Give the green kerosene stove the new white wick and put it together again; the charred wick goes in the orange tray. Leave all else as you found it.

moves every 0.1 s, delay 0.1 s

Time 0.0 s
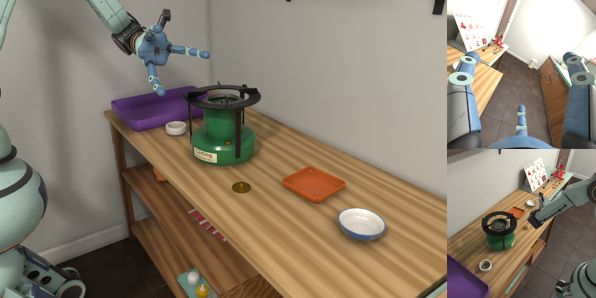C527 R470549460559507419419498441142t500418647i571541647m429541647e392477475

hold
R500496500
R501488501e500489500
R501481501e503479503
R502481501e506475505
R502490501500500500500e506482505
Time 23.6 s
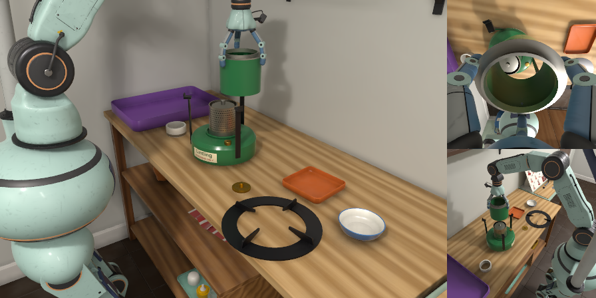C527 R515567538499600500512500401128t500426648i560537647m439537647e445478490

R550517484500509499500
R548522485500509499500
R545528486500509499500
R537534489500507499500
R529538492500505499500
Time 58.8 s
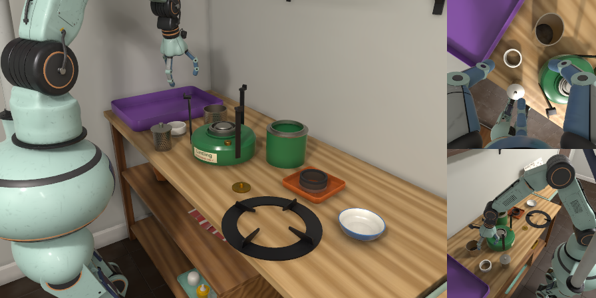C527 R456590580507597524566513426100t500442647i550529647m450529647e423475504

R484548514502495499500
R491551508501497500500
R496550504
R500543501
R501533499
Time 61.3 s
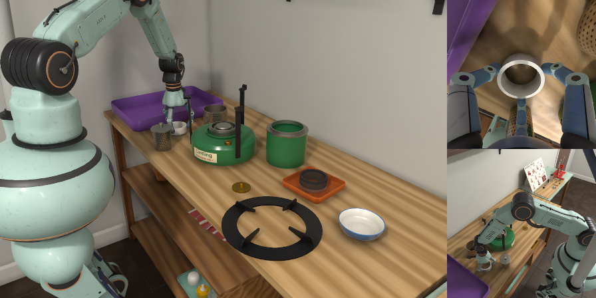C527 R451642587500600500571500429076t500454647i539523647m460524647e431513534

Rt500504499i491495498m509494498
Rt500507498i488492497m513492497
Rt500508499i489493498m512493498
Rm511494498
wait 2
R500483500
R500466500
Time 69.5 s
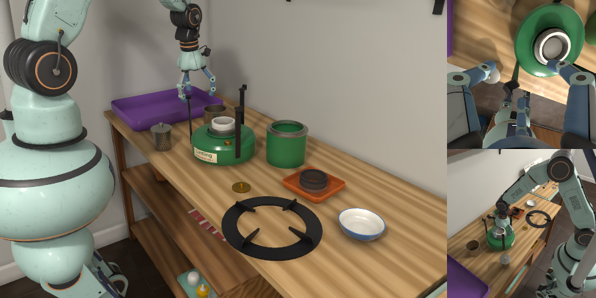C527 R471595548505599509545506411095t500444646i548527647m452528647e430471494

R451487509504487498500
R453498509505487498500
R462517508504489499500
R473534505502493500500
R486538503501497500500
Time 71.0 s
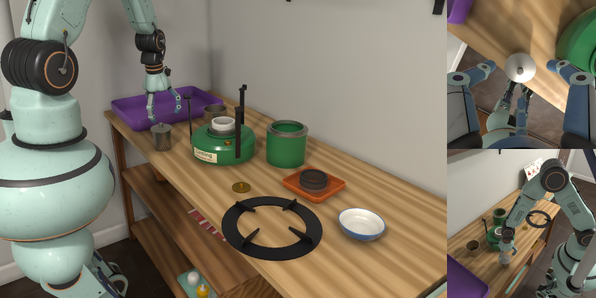C527 R442618553502600507567504425095t500444646i548527647m452528647e425479509

R499536500498500501500t500506500i495498500m505497500
R500528500t500502500i499500500m502499500
R500520500500500500500t500505500i494497500m507496500
R500510500t500505500m504498500
Rm504498500
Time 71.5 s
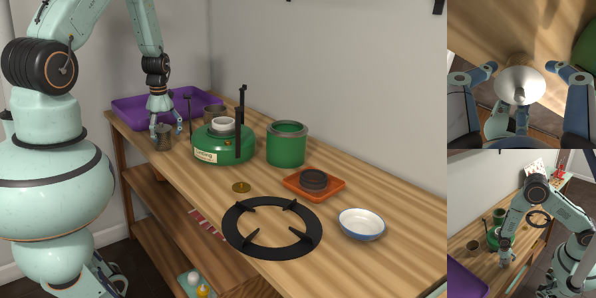C527 R442636553500600500566500425089t500448646i546526647m455526647e430493521

Rt500505500i496498500m504498500
Rt500510500i491495500m509495500
Rt500512500i490494500m510494500
Rt500512500i489494500m510494500
Rt500498500i489494500m511494500
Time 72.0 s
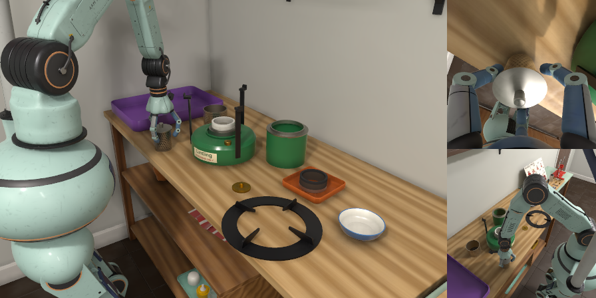C527 R442636553500600500566500425066t500460646i536521647m464520647e431494521

Rt500501499i497498499m503498499
Rt500506498i494496497m507496497
Rt500512497i490495496m510495496
Rt500511498m511494497
Ri489494497
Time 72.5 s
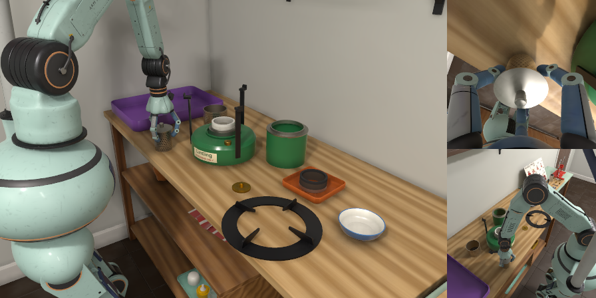C527 R442636553500600500566500425060t500462646i533518647m467519646e431494521

Rt500509498
Rm511493497
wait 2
R500483500
R500465500
R500453499
R500449499
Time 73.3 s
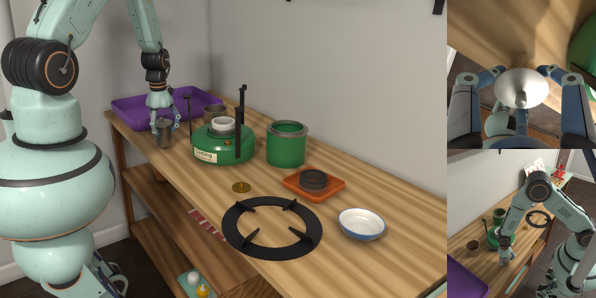C527 R442629553500600500566500425060t500462646i533519647m467519646e429488517

R500447500
R500448500
R501446500
R503447500499501500500
R509449499499503500500
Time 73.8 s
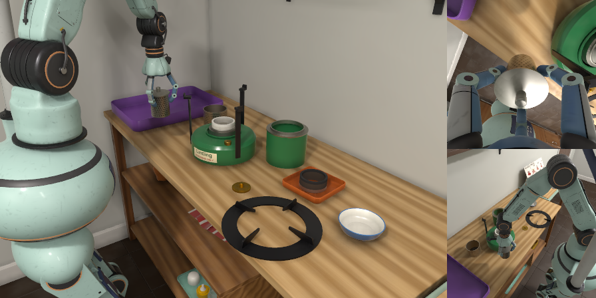C527 R442600553500600500566500425060t500462646i533519647m467519646e421472500

R516451497500504500500
R526456495500506500500
R535463494499509500500
R543473493499511500500i490493497m510492497
R548482492500512500500
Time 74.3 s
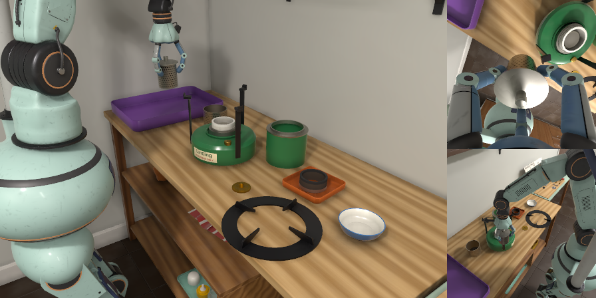C527 R453575551500600500558500419060t500462646i533519647m467519646e418465487

R551491491500513500500
R552498491499514500500
R551507491499513499500
R548516492500512499500
R538523493500510499500
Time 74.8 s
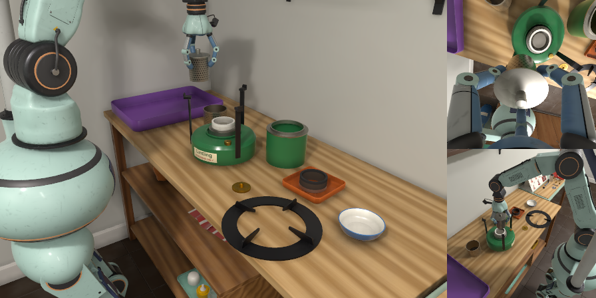C527 R481571547499600500537500407060t500462646i532519646m467518646e429469489

R530528495500508499500
R521532497500505499500
R514534497500504499500
R509535498
R505535499500501499500
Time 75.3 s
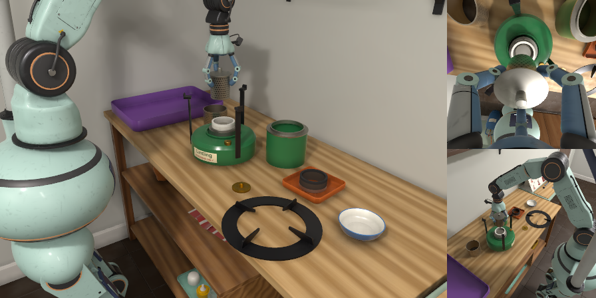C527 R496587544499600500524500403060t500462646i532519646m467518646e442478495

R502533500
R500528500
R500516500
hold
hold
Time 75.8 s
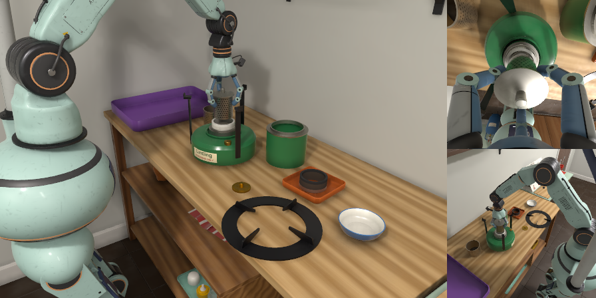C527 R497603544500600500523500403060t500462646i532519646m467518646e447485499

hold
R498503501
R497507501
R498510501
R499512500
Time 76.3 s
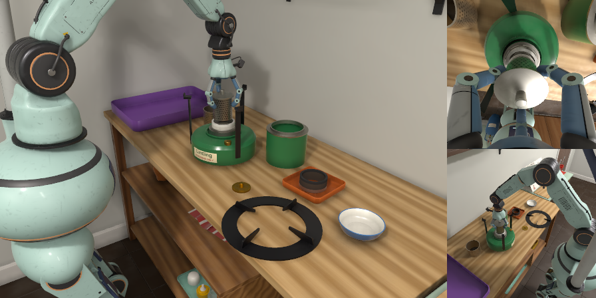C527 R497604544500600500523500403060t500462646i532519646m467518646e447485500

R499513500
R500513500
R500512500
R500511499
R500507500
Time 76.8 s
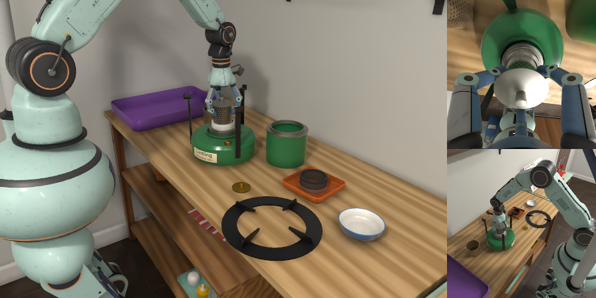C527 R497611544500600500523500403060t500462646i532519646m467518646e450489502

R500503500
R499501500
hold
Rt500507499i493494498m508494498
Rt500502500i498498500m503498500
Rt500499500i501501500m499500500
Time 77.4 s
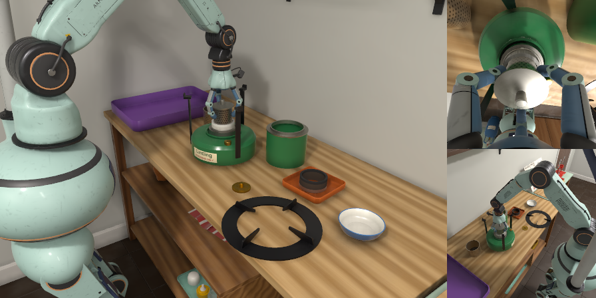C527 R497613544501600500523500403060t500462646i533519646m467519646e450490502

Rt500497500i502502500m497501500
Rt500495500i503502500m495502500
Rt500486500i512507500m488507500
Rt500488500i513508499
R500500500i509505500
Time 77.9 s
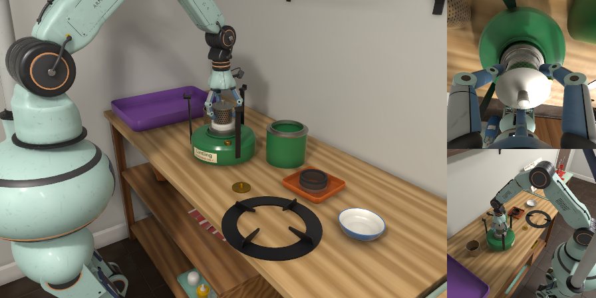C527 R497613544500600500523500403072t500455647i538522647m462521647e450490502

Ri503501500
Ri499499500
hold
Ri499500500
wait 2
R500483500t500492500i506504500m494504500
R500466501
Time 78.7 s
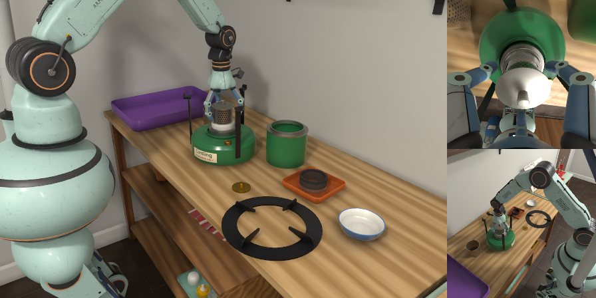C527 R497612544500600500523500403090t500447646i546527646m454526647e450490502

R499454503501500500500
R499454508502499499500t500496500i504502500m496503500
R497466524505496496500t500494500i506503500m494504500
R495483541508494494500
R494496549509493493500
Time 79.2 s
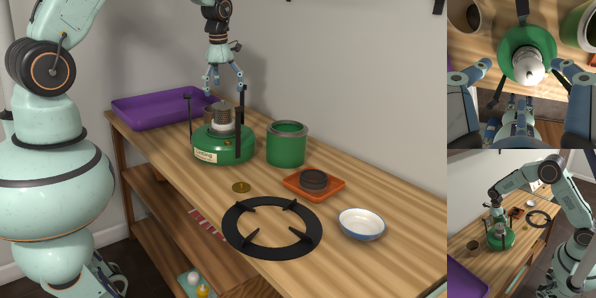C527 R496591552505600506527504404111t500436647i555532647m445532647e442480497

R494503551510492492500
R494506551511492491500
R494507552512493491500
R494508552512493491500
R495511549511492492500
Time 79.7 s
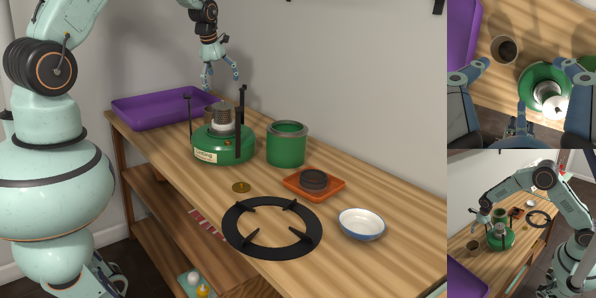C527 R493593580517595526541517411115t500434647i557533647m443533647e439484506

R495522543509493493500
R496532535508495494500
R497536522506497496500
R499531509
R500519502
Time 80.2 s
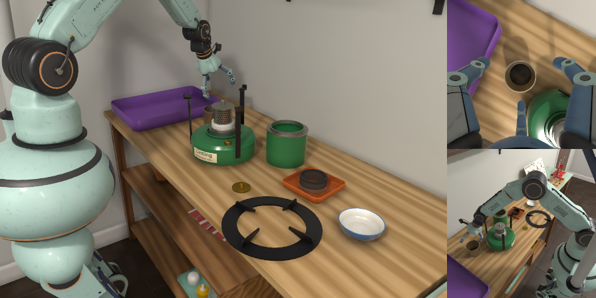C527 R490607599523589540551523417115t500434647i557533647m443533647e440495517

R500507500
hold
hold
R500507500494499503500
R501514500487498507500
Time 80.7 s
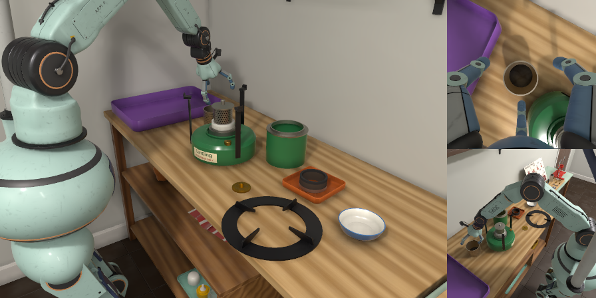C527 R490610599523589539552523417115t500434647i557533647m443533647e441497519

R501517501484498509500
R501516501484498509500
R501516501484498509500
R501517500484498509500
R500522500487498507500
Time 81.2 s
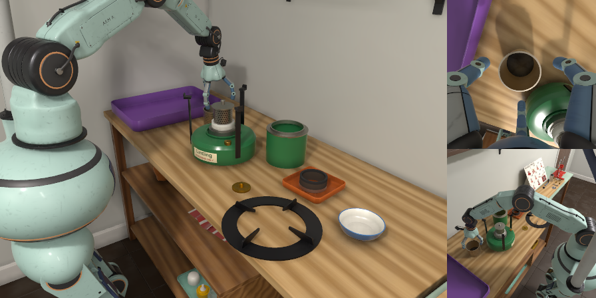C527 R490619599506599512553507415116t500434647i557533647m443533647e445513526

R500526500491499505500t500505500i496498500m504497500
R500524500t500507501i495497501m505497501
R500519500499500501500t500504500i497498500m503498500
R500510500t500504500i495497500m505497500
Rt500499500i500500499m500500499
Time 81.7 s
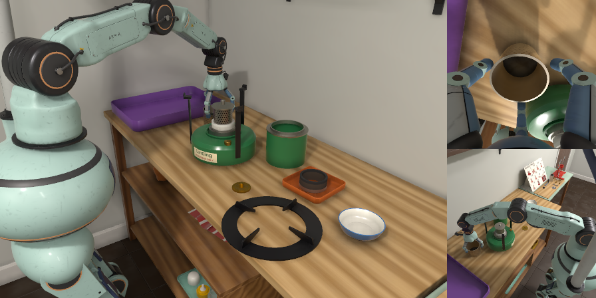C527 R490631598499600500554500416106t500440647i553531647m447531647e447532531

Rt500502500i494496500m506496500
Rt500508500i488493500m512493500
Rt500514499i482490499m518490499
Rt500514500i484491499m516491499
hold
Rm515491498
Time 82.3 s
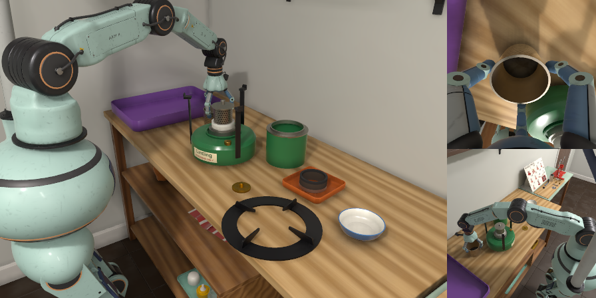C527 R490631598500600500554501416092t500443647i545526647m454527647e447533532

Rt500512499
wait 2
R500483499
R500465499
R501452496
R501451492499501500500
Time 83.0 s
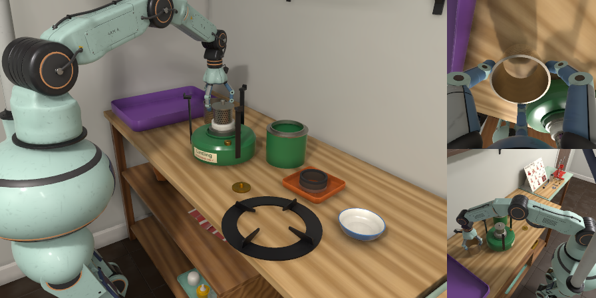C527 R490621598500600501554501416092t500444647i545526647m454527647e447527530

R502449487499503500500
R502452481500504500500
R503455474500504500500
R504458469499505500500
R505463464499507501500m515490498
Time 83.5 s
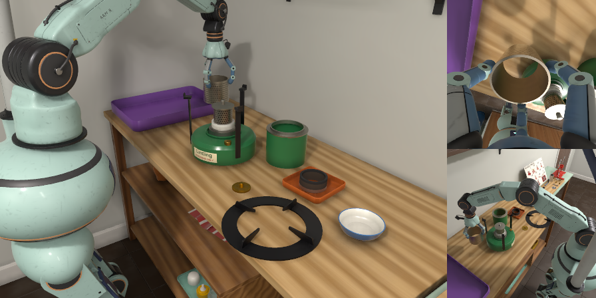C527 R491596588500600501549500413092t500444647i545526647m454527647e445505522

R505466460500508501500
R505471457500507500500
R505474455499508500500
R506476453499508500500
R507478454499508501500
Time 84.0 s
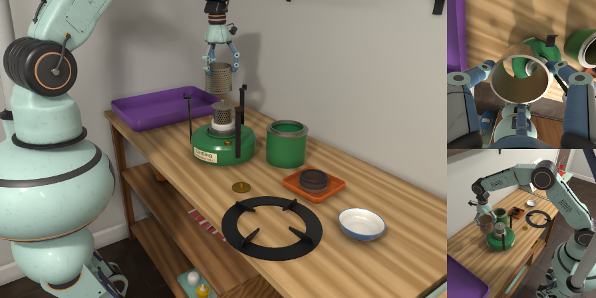C527 R494579565500600501535501406092t500444647i545526647m454527647e442485506

R506481454499508501500
R505488457499508500500
R504506470499506500500
R503524483
R502534494
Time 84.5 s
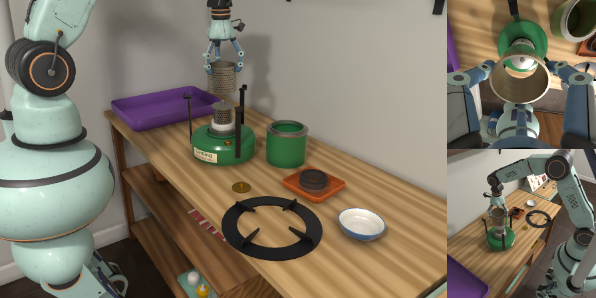C527 R497576544500600500523500403092t500444647i545526647m454527647e439475492

R500536499
R499537500
R500535500
R500531500m514489498
R500525500
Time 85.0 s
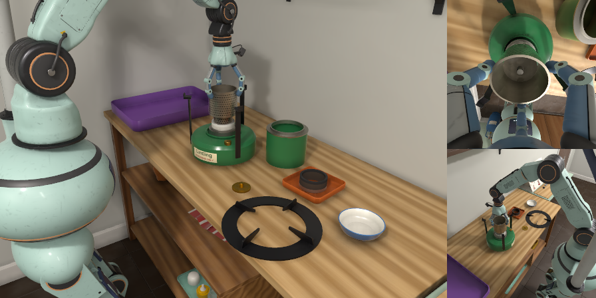C527 R497595543500600500523500403092t500444647i545526647m454527647e444481496

R500515500
hold
hold
hold
R500503500
R500507500
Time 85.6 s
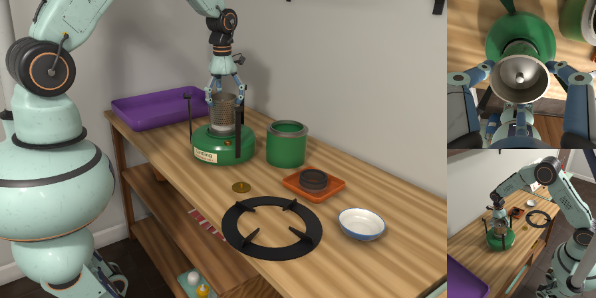C527 R497601543500600500523500403092t500443647i545526647m454526647e447484498

R500509500
R500510500
R500511500
R500510500
R499506500
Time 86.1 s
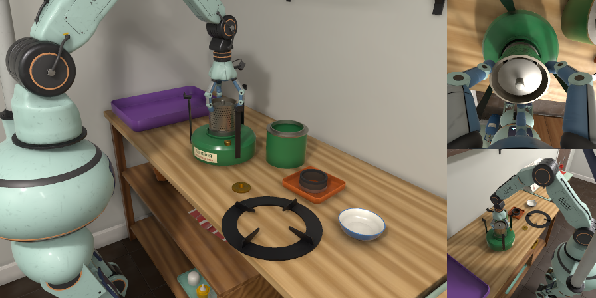C527 R498606543500600500523500403092t500443647i545526647m454526647e448486500

hold
R500501500
Ri487491498m515491498
Rt500509500i490493499m512493499
Rt500503500i497498500m504498500
R500501500t500499500i501501500m499500500
Rt500497500i503502500m497501500
Rt500495500i504503500m496502500
Rt500493500i509505500m492505500
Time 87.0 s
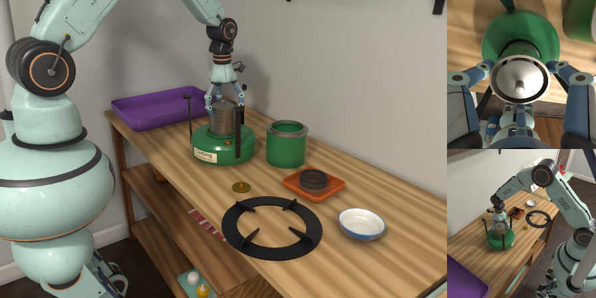C527 R497607543500600500523500403096t500441646i547527647m452527647e449487500

R500500500t500496500i507504500m494504500
Rt500499500m497503500
Ri501500500
Rt500501500
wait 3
R500482500t500492500i507504500m493504500
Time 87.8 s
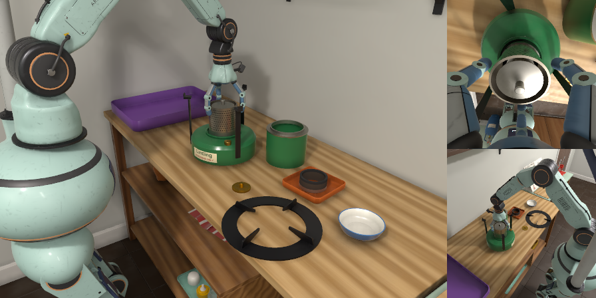C527 R497608543500600500523500403110t500437647i554531647m446531647e449487500

R503465499501501499500t500494500i506503500m494503500
R515462494503503496500t500484500i515508500m485508500
R531470489505506492500t500489501i512507500m488507500
R544479486507508489500i509505499
R549486484508508488500t500496499
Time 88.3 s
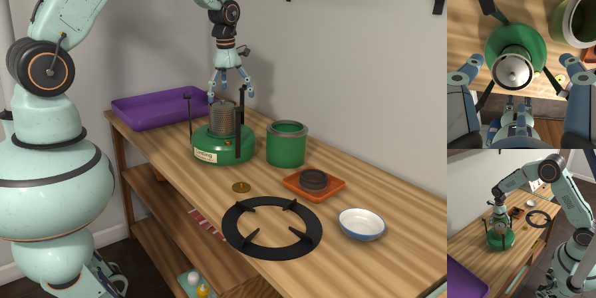C527 R504593541507600504518503402141t500422647i569539647m431539647e445480494

R550490484508509487500
R551490483508509486500t500498499
R551490483509509486500
R550493483509509486500
R547506485508508487500
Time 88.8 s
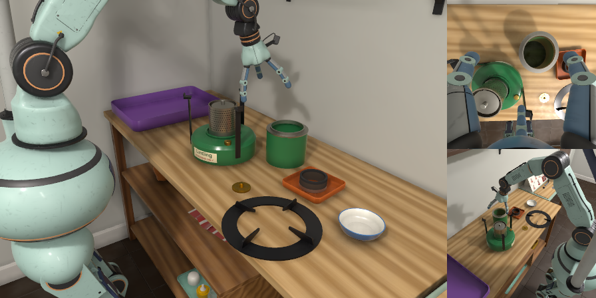C527 R533586533531594517504516401142t500418646i571541646m429541647e450480486

R542519487507507488500
R526528492504505492500
R511530497502502496500
R502520500
R500508500
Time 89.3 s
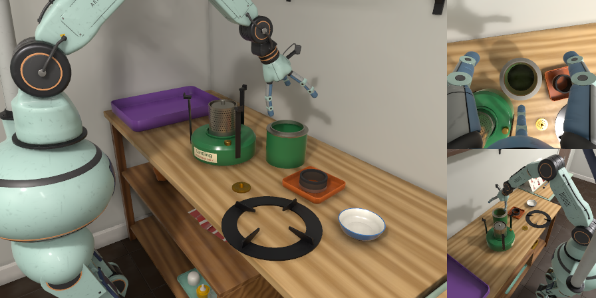C527 R551595527548585522497526404142t500418646i571541646m429541647e459488486

hold
hold
hold
R500508500497501507500
R501515500494501514500
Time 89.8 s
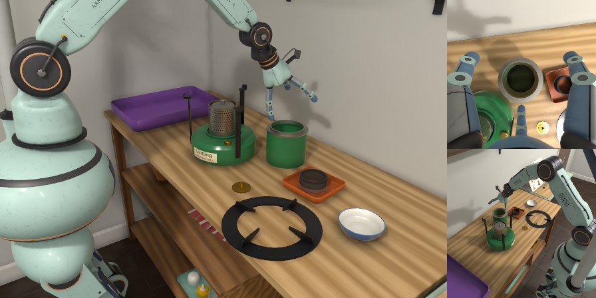C527 R551598527547586521497526403142t500418646i571541646m429541647e460489486

R502517501493501516500
R501517500493501517500
R501517500493500517500
R501518500493500516500
R501520501493501516500
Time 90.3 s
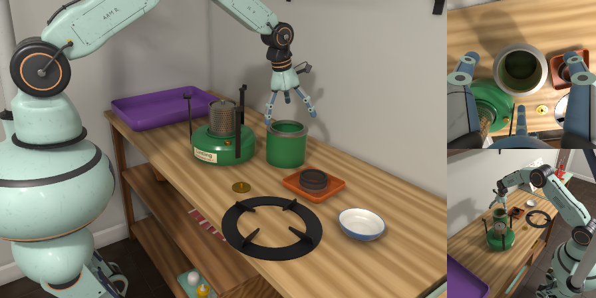C527 R551608527519598508490510401142t500418646i571541646m429541647e469502490

R501523501494501515500
R500528500496500510500
R500532499498500505500
R500527500
R500519500
